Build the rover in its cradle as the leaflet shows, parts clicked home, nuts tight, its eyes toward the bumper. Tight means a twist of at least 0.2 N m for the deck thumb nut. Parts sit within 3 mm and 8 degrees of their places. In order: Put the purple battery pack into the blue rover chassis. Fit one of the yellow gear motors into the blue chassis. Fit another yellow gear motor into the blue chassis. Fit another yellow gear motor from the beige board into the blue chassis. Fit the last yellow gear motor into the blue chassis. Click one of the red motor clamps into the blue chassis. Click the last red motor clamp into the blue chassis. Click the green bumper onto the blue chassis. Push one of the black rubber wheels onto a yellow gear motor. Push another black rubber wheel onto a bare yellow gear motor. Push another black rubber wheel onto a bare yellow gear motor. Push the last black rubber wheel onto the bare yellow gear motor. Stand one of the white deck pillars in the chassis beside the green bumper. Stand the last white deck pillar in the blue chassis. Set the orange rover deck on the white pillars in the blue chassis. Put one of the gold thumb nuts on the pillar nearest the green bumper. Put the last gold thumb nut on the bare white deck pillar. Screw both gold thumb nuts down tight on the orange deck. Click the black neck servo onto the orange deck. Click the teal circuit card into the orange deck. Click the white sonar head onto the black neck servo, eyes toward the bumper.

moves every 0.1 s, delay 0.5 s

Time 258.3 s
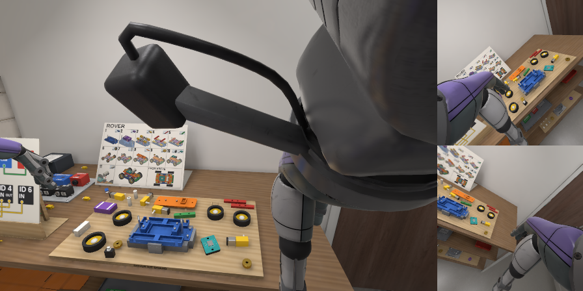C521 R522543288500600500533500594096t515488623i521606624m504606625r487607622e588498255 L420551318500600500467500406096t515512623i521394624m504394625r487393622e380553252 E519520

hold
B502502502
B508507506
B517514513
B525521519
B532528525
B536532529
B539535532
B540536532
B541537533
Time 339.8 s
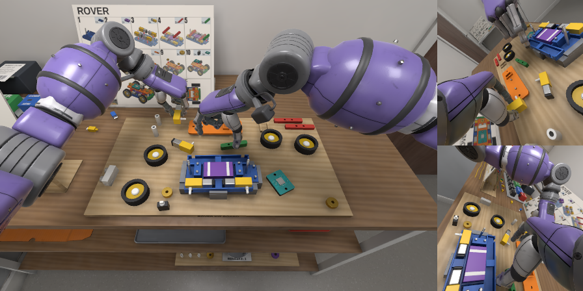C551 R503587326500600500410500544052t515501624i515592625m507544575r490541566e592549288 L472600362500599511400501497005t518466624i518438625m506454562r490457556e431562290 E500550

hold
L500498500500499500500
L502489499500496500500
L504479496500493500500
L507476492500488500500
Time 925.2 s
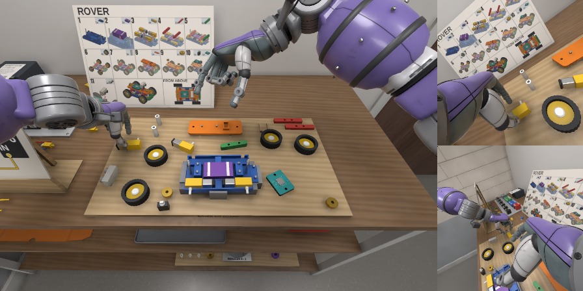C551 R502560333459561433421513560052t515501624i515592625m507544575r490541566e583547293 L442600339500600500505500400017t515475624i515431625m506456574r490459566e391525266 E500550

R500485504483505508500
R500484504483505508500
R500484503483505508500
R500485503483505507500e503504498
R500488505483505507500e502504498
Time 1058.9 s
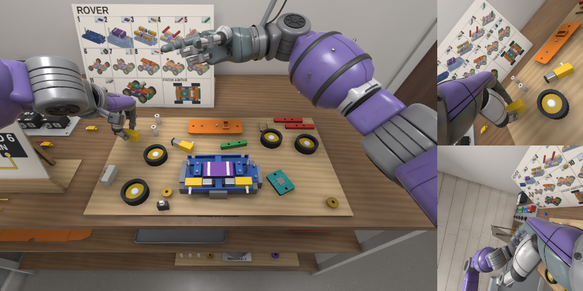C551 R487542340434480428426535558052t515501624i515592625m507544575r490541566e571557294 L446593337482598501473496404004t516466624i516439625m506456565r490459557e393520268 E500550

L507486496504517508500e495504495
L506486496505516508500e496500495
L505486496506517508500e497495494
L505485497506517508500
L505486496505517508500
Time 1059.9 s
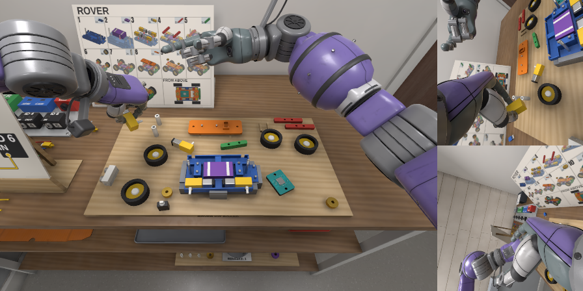C551 R487542340434480428426535558052t515501624i515592625m507544575r490541566e571557294 L452579335461587531424489436004t516466624i516439625m506455563r490457556e392514266 E500550

L504486496506517508500
L505486496506517508500e494502492
L504487497505516508500e495505494
L504487497505516508500e495501493
L504487497505515507500e496498493
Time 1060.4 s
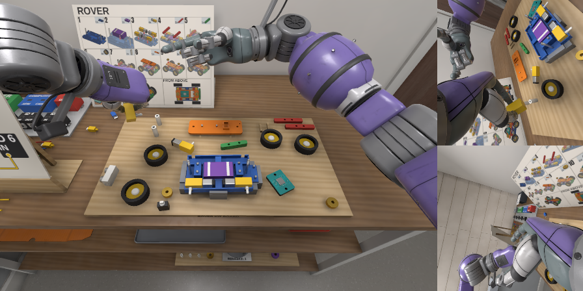C551 R487542340434480428426535558052t515501624i515592625m507544575r490541566e571557294 L455571334461577551410482460004t516466624i516439625m506455563r490457556e390514262 E500550

L502491498504510505500e498497495
hold
hold
hold
L502494499502507503500
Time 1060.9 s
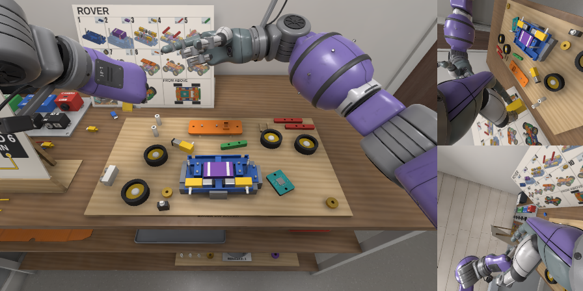C551 R487542340434480428426535558052t515501624i515592625m507544575r490541566e571557294 L457564333468566568405472483004t516466624i516439625m506455563r490457556e388515259 E500550

L503489498504514506500e496505495
L504486497506517508500
L503487497506517508500
L504486497506517508500
L503486497506516508500
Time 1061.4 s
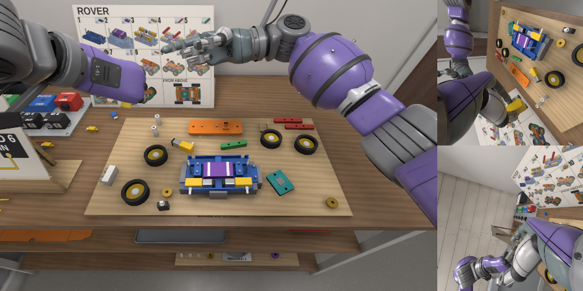C551 R487543340434480428426535558052t515501624i515592625m507544575r490541566e571557294 L458562333472563573406468491004t516466624i516439625m506455563r490457556e387514258 E500550

L503485498506516508500
L503486498505516508500e498502497
L503486498505517508500e499502498
L503486498506517508500
L503485498506517508500
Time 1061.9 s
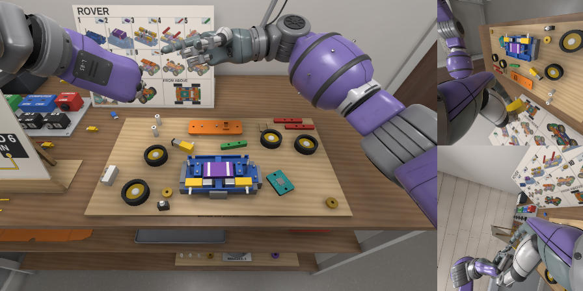C551 R487543340434480428426535558052t515501624i515592625m507544575r490541566e571557294 L460554332488551585412455515004t516466624i516439625m506455563r490457556e386515255 E500550

L503486498506516508500
L503486499506517508500
L503486499506517508500
L503486499506517509500
L504486499506516509500t503475490i504528487
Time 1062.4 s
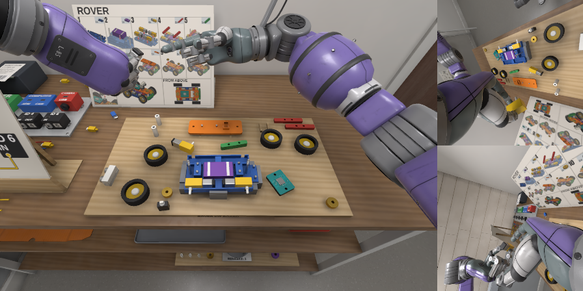C551 R487542340434480428426535558052t515501624i515592625m507544575r490541566e571557294 L462547331506543590425442532004t516466624i516439625m506455563r490457556e385515253 E500550

L504487499506516508500
L504490498506517507500
L505494498507516506500
L507498498509516506500
L508503497510516505500e500500499
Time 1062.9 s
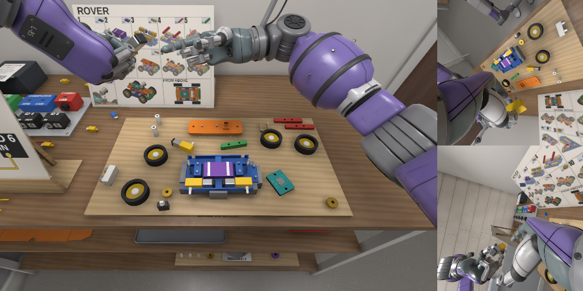C550 R487542340434480428426535558052t515501624i515592625m507544575r490541566e571557294 L465539330529535589450427545004t516466624i517439625m506455563r490457556e386513254 E500550

L509507496510516504500e499502498
L510509497510516504500
L511510499509515503500
L513508505507510502500
L514506510504505501500
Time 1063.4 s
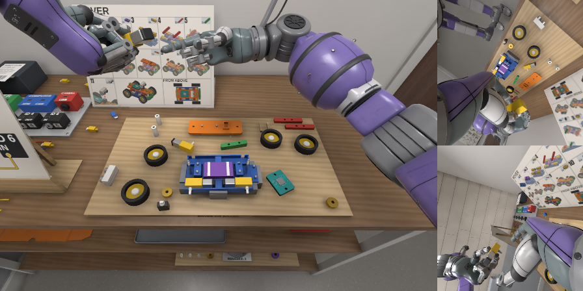C551 R487542340434480428426535558052t515501624i515592625m507544575r490541566e571557294 L469536329549529582471416546004t515466624i518439625m506455563r490457556e386514255 E500550

L510504509501502501500
hold
Lt504475490i503528487
hold
R500499499501500500500
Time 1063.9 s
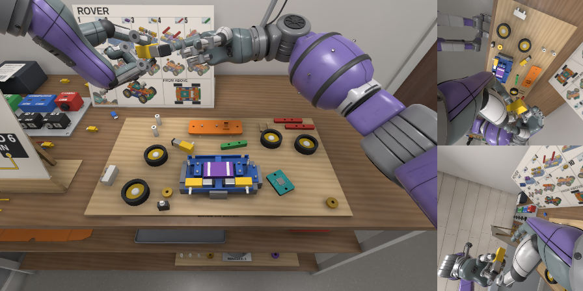C550 R487542340434480428426535558052t515501624i515592625m507544575r490541566e571557294 L476540330566520572486409538004t515466624i518439625m506455563r490457556e387515257 E500550

R504496497506499498500
R508493495511497495500
R509494493515496493500
R507500493516495492500
R506506495517495492500
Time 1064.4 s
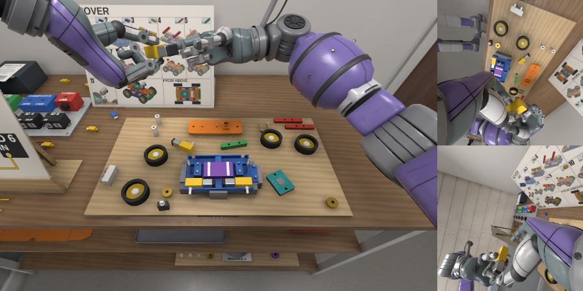C550 R487542340434480428426535558052t515501624i515592625m507544575r490541566e571557294 L477540331567520572486409538005t516467624i516439625m506455563r490457556e388515259 E500550

R505510496517495492500e504488502
R504514496517495492500e504490501
R504515496517495493500e503492502
R504516496518494492500
R504516496518495492500 L500499501499499500500
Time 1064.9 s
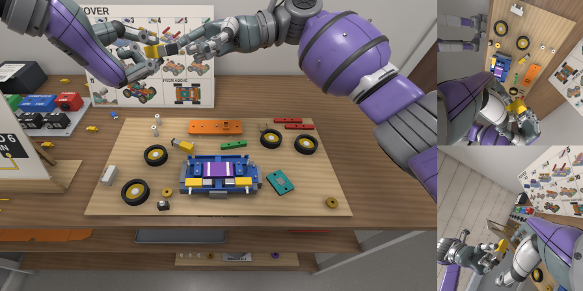C550 R491542337437503422426529561052t515501624i515592625m507544575r490541566e574552295 L477540331567520572486409538005t516467624i516439625m506455563r490457556e388515259 E500550

R503515495518495492500 L502495506496496499500
R503516495517495493500 L504491511492492497500
R504516495517495492500 L505491515489488496500
R504517495517495492500 L505495515488486496500
R503516495517495492500 L504503513487486496500
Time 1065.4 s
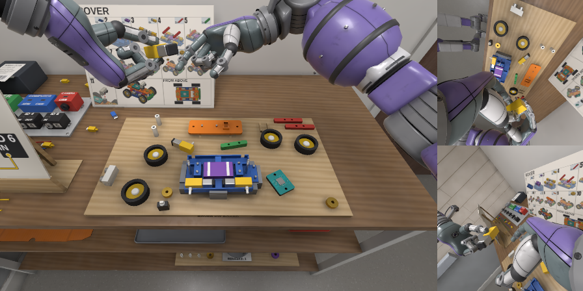C551 R494552335449539424424519562052t515501624i515592625m507544575r490541566e576547296 L477540331566520572486409539005t516467624i516439625m506455563r490457556e388515259 E500550

R503516495517495492500 L502510511487486496500
R503516495517495492500 L500516510487486496500e508496509
R503516494517495493500 L500520508487486496500e507497508
R503517493517495493500 L500521507487486496500e508498509
R504518494517495492500 L500522508487486496500
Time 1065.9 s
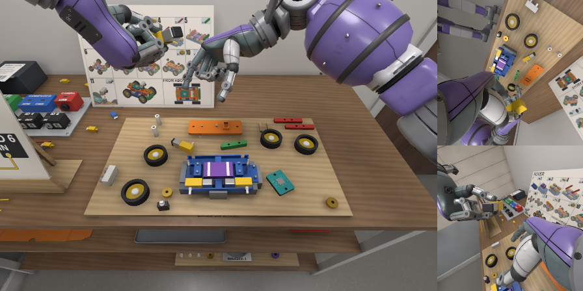C551 R496561332462567436420511559052t515501624i515592625m507544575r490541566e580546295 L478538338553531579472419551005t516467624i516439625m506455563r490457556e393510266 E500550

R503517494517495492500 L500521508487486496500
R504517494518495492500e511497495 L500522508487486496500
R504516493517495493500e512497494 L500521508487487496500
R505517492517495492500 L500522509487487496500
R505518492517495492500 L500521508487486496500
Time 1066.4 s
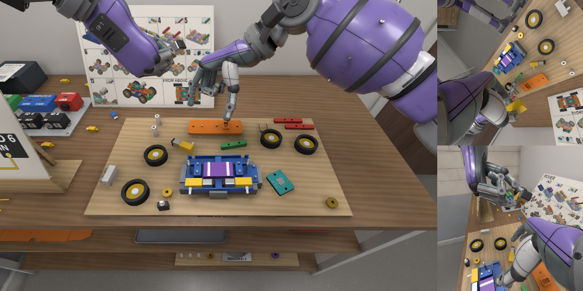C550 R498571330478588458416505554052t515501624i515592625m507544575r490541566e585546292 L478549342535547581452435559005t516467624i516439625m506455563r490457556e397510271 E500550

R505518492516495493500 L499521508487486496500
R503518494513496495500 L500521509487486496500
R502518496508498496500 L500522509488486496500
R501512498504499498500 L500522509488486496500e510504510
L499521509487487496500
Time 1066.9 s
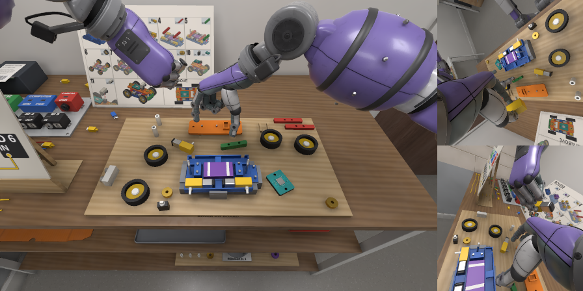C551 R501580328494599487412501547052t515501624i515592625m507544575r490541566e590546289 L477561346520564574433453558005t516467624i516439625m506455563r490457556e401512276 E500550

L499520509487487496500
R500500500 L499522510487486495500
L499522510487486496500
L499522509487486496500
L498522509487486496500
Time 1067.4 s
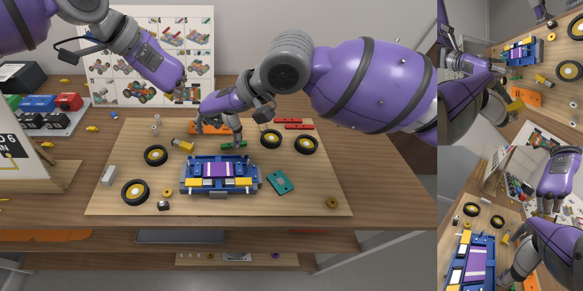C551 R503587326500600500410500544052t515501624i515592625m507544575r490541566e593548288 L477572351508579561417471548005t516467624i516439625m506455563r490457556e406515282 E500550

L497521510488486496500e512510510
L497521511488486496500
L496521511487486496500
L495521511487487496500
L494520511488487496500
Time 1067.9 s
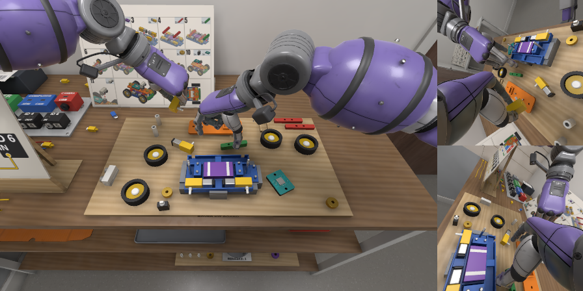C551 R503587326500600500410500544052t515501624i515592625m507544575r490541566e593548288 L476584355502591541405488530005t516467624i516439625m506455563r490457556e411522287 E500550

L494521511488487496500
L494521511488487496500
L496521509491490497500
L497520506495493499500
L499513502497496500500
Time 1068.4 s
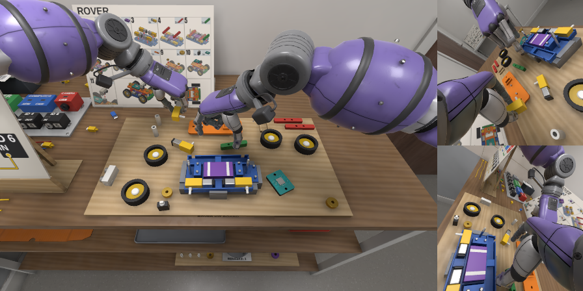C551 R503587326500600500410500544052t515501624i515592625m507544575r490541566e593548288 L473596360501598519400500508005t516467624i516439625m506455563r490457556e419530292 E500550

L499505501499499500500
hold
L500500500
L501498500500499500500
L502488499500496500500
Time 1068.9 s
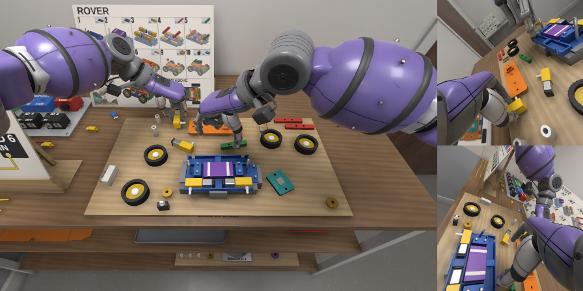C551 R503587326500600500410500544052t515501624i515592625m507544575r490541566e593548288 L471605363504600505400504491005t516467624i516439625m506455563r490457556e425538295 E500550

L505478497500493500500
L510475493500487500500
L513478490500483500500
L512481489500481499500
L508483489500480499500
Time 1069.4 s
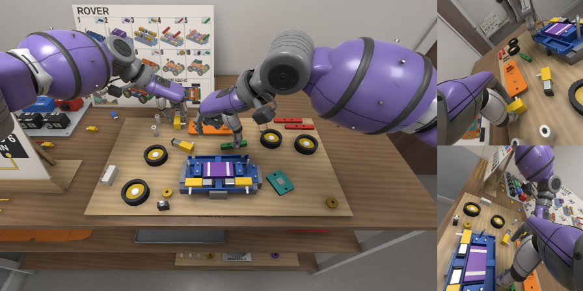C551 R503587326500600500410500544052t515501624i515592625m507544575r490541566e593548288 L472604363504600504401504489005t516467624i516439625m506455563r490457556e425537294 E500550

L501486487500479499500
L494490485499480499500
L487494484499480499500e486473485
L482496484499480500500e485476483
L479497483499480500500e485478482
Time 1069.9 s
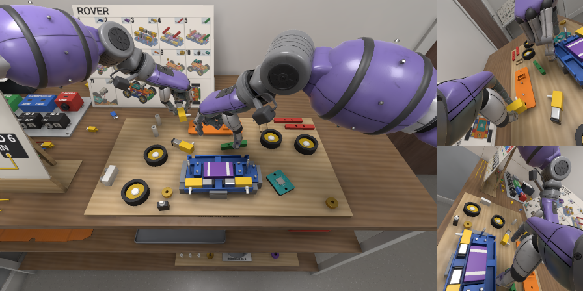C551 R503587326500600500410500544052t515501624i515592625m507544575r490541566e593548288 L477593358503600506408505460005t516467624i516439625m506455563r490457556e415524289 E500550

L479498483499480500500e485483482
L479501484499480500500e482497483
L479503487500480500500e479512484
L478506490500479500500e476522483
L477509492500479500500e479527485
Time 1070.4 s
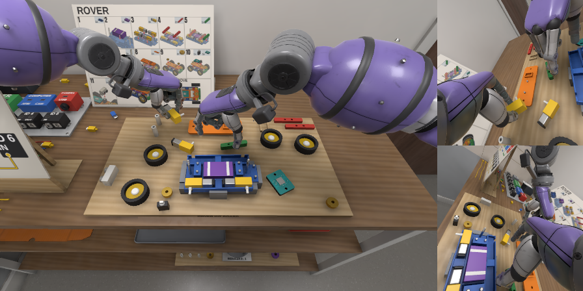C551 R503587326500600500410500544052t515501624i515592625m507544575r490541566e593548288 L470590350501600506428505431005t516467624i516439625m506455563r490457556e407511281 E500550

L477512494500479500500e483525487
L477514495500480500500e487521490
L478514495500480500500e492513493
L477515494500480500500e494510493
L477515494499480500500
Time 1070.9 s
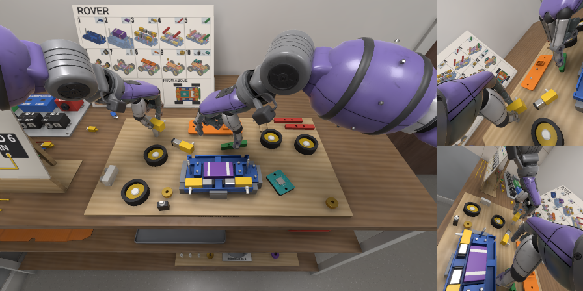C550 R503587326500600500410500544052t515501624i515592625m507544575r490541566e593548288 L459592343500600505457505410005t516467624i516439625m506455563r490457556e396516272 E500550

L478514495499481500500
L484516497500485500500
L489518497500490501500i505529486
L495512499500495501500
L498504500
